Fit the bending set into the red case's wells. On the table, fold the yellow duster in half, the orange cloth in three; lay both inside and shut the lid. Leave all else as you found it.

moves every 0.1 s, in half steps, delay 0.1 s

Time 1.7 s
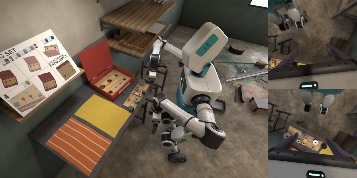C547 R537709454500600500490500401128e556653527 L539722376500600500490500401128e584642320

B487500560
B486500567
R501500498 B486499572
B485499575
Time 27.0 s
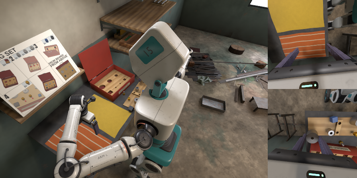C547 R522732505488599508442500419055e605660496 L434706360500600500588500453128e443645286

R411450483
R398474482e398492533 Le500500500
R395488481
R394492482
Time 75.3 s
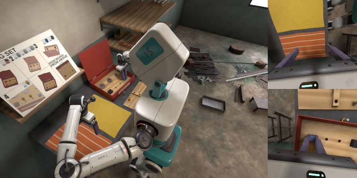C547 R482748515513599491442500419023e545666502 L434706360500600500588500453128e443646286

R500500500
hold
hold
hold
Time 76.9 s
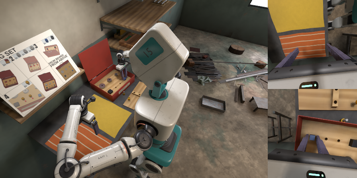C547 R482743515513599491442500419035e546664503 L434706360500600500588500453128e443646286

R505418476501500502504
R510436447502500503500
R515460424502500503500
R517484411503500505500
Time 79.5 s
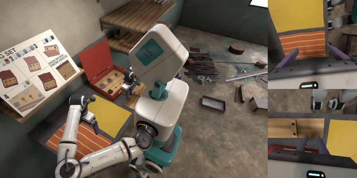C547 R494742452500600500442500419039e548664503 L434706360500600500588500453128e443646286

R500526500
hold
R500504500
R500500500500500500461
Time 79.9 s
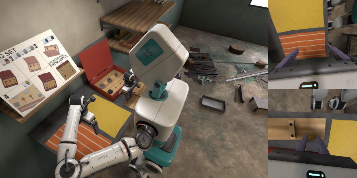C547 R494747452500600500442500419039e548666503 L434706360500600500588500453128e443646286

hold
hold
hold
hold
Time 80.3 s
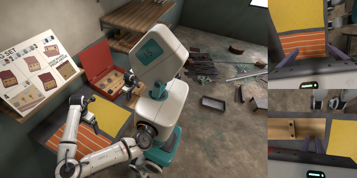C547 R494747452500600500442500419020e548666503 L434706360500600500588500453128e443646286

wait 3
R500480500
R500456500
R496430505
R494416513500500500500
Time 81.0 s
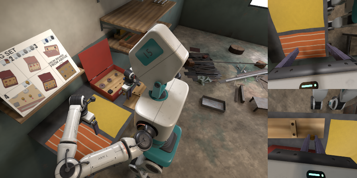C547 R494738453500600500442500419020e549663504 L434706360500600500588500453128e443646286

R483422538
R472436563
R463452578e515480502
R459464583e507484500
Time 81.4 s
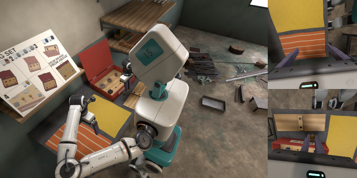C547 R488724465500600499442499419020e552657504 L434706360500600500588500453128e443646286

R457480588e503494501
R458494590e497498499
R458506590
R457514588
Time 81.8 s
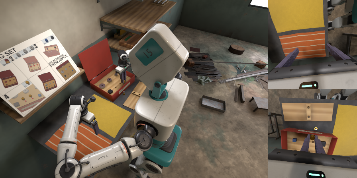C547 R480721482500600499442499419020e552656504 L434706360500600500588500453128e443646286

R460532582
R464550573
R474562550
R487564529
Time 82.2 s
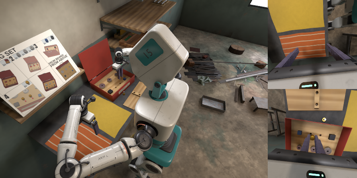C547 R472731500501600499442500419020e546661503 L434706360500600500588500453128e443646286

R494556510
R498542501
R500524500
R500508500
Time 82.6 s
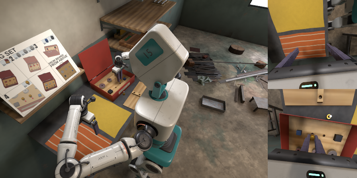C547 R471740501500600500442500419020e546664503 L434706360500600500588500453128e443646286

R500502500
R500502500
hold
hold
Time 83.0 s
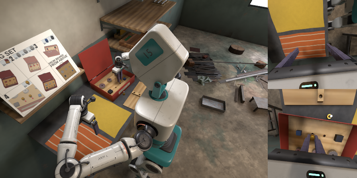C547 R471741501500600500442500419020e546664503 L434706360500600500588500453128e443646286

hold
R501502497
R502504496
R503506498
R502510499
R502512499
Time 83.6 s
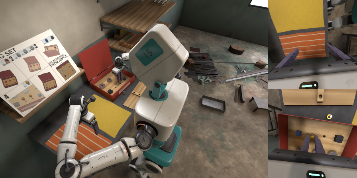C547 R471742501500600500442500419020e546665503 L434706360500600500588500453128e443646286

R500510500
R500510500
R500510500
R500510500
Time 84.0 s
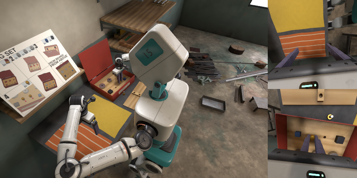C547 R472744501500600500442500419020e546666503 L434706360500600500588500453128e443646286

R500512500
R500512500
R500510500
R500510500
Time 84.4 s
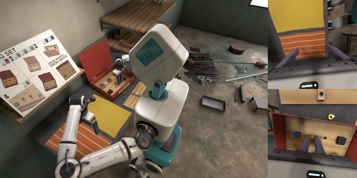C547 R472747501500600500442500419020e546667503 L434706360500600500588500453128e443646286

R500510500
R500508500
hold
hold
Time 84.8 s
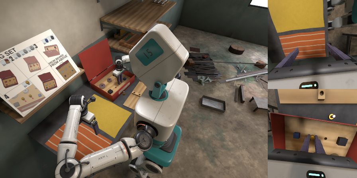C547 R472748501500600500442500419020e545667503 L434706360500600500588500453128e443646286

R500500500
hold
hold
hold
R500502500500500500513
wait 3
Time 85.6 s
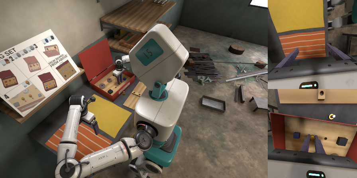C547 R472748501500600500442500419020e545667503 L434706360500600500588500453128e443646286

hold
hold
R498498501
R500482500
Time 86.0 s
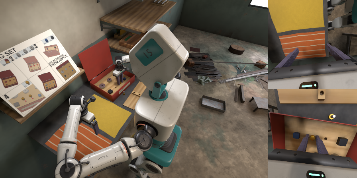C547 R472748501500600500442500419033e545668503 L434706360500600500588500453128e443646286

R500462500
R501434497
R503410493501500502503
R513414471505502509500
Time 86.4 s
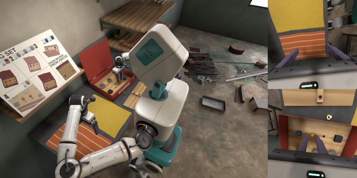C547 R472735500499600500442500419033e547663503 L434706360500600500588500453128e443646286

R525438441511504514500
R533466422516506519500
R537488413518506522500
R537504410518504522500
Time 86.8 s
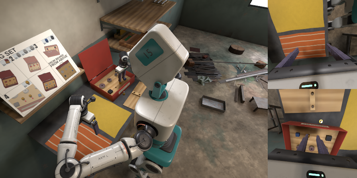C547 R477726487487599510439501421036e555660505 L434706360500600500588500453128e443646286

R537516413518506522500
R526534438519506524500
R514552466520506525500e490524499 Le500500500
R506552483519506524500
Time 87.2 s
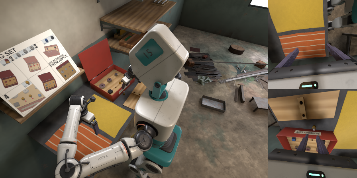C547 R484731472470592526435501424036e559662505 L434706360500600500588500453128e443646286

R502542492514504520500
R499526498507502512500
R500512500
hold
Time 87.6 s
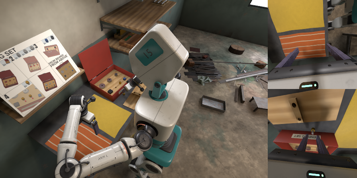C547 R484739470460585535433500426036e556668505 L434706360500600500588500453128e443646286

R500502500
hold
hold
R498514501504500502500
R495526503506502506500
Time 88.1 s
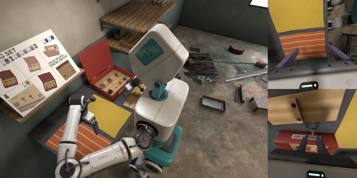C547 R484740470460584536433500425036e556669505 L434706360500600500588500453128e443646286

R493532504506502506500
R493534504503502505500
R494530506502500503500
R494522506
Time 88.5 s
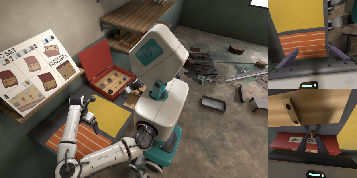C547 R483747471458582539432500426036e554672504 L434706360500600500588500453128e443646286

R495512503
hold
hold
R501498502500500500463
hold
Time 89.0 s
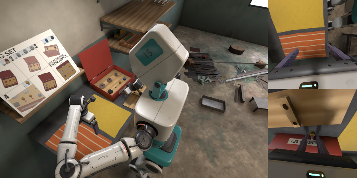C547 R482749472457581539433500426036e554674504 L434706360500600500588500453128e443646286

R500500500
hold
hold
hold
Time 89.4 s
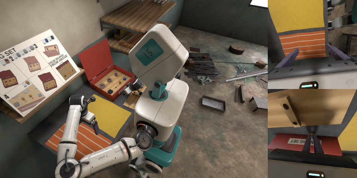C547 R482749472457581539433500426011e554674504 L434706360500600500588500453128e443646286

hold
hold
R504480495496504500500
R509462492490508499500
R513466490480512498500
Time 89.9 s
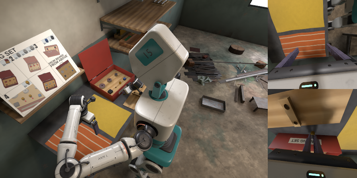C547 R483746471458582538431498428011e554673504 L434706360500600500588500453128e443646286

R512480488473518498500
R512488488470520497500
R513490490470520497500
R513490490470520497500
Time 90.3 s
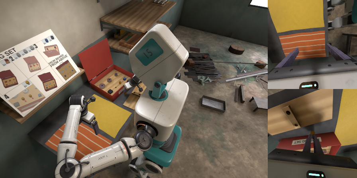C547 R486741469465590524421485441011e562669505 L434706360500600500588500453128e443646286

R513490487470520497500
R513490487470520497500
R512490488468520498500
R512488488468520498500
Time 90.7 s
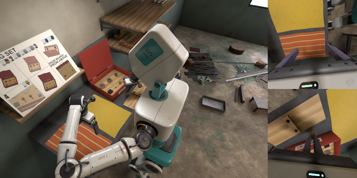C547 R488739466469595510413476456011e567667506 L434706360500600500588500453128e443646286

R512488488470520497500
R509490488470520497500
R512494488469520495500
R512496488470520497500
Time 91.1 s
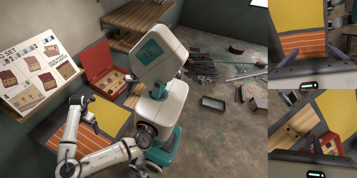C547 R491737464471595492407470477011e575666505 L434706360500600500588500453128e443646286

R510500489470520497500
R510504489470520497500
R510508489468520498500
R511508491468520498500
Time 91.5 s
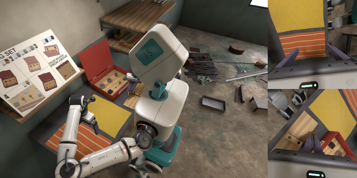C547 R493737461471592474405470498011e582666504 L434706360500600500588500453128e443646286

R511508491470520497500
R508508490470520497500
R510508489470520497500
R511506491470520497500
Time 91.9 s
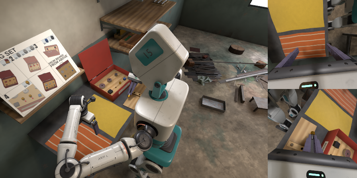C547 R495739459467584456406475523011e590667502 L434706360500600500588500453128e443646286

R509506492470520497500
R508506493470520497500
R508506493470520497500
R509504492470520497500
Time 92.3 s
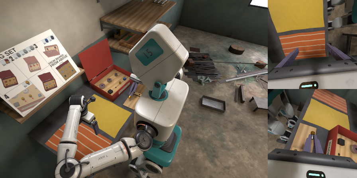C547 R497741457461573444410485542011e594666501 L434706360500600500588500453128e443646286

R509506492470518497500
R508512493473516498500
R504518495478514499500
R503526498486510499500
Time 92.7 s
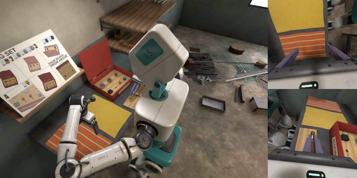C547 R499743456455563436416495554011e596667500 L434706360500600500588500453128e443646286

R500532500490506499500
R500530500495504499500
R500524500497504499500
R502514499
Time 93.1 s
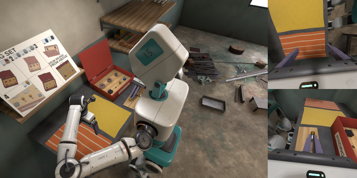C547 R499749456453559434418499558011e594669500 L434706360500600500588500453128e443646286

R501506497
R500502500
R500502500
hold
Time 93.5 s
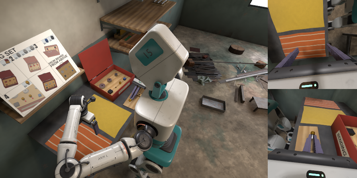C547 R499751456452558434419499558011e594669501 L434706360500600500588500453128e443646286

R500500500497500499500
hold
R500500500500500500500
hold
